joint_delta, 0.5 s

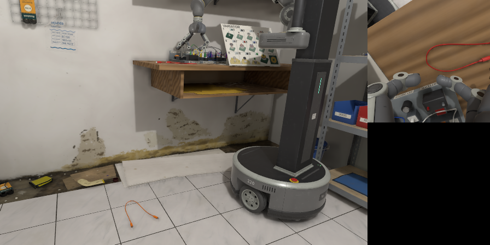R joints -23 33 12 100 -24 56 -22, 532 301 949, 0 0 -100, 68 73 0, 30, tips 0 -28 158, 30 124 157, 0 25 160, -30 123 158. Torso joints 770. Base. Camera -717 1423 928, 74 -61 -28, -63 -78 3

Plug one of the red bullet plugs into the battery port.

R416462395531590427497496t500502500i500500501m500499500r500501499
